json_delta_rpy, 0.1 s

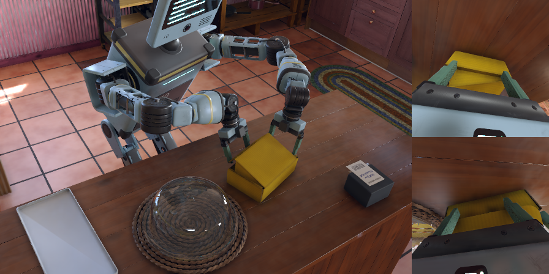R 502 -16 62, 38 3 -92, -3 100 2, 100. L 604 120 81, 1 -18 -98, 100 2 0, 100. Base. Camera 1181 -1027 1104, -50 60 -63, 74 67 5

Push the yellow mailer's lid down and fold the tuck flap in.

{"right": {"position": {"x": 1.1, "y": -0.2, "z": 2.7}}}
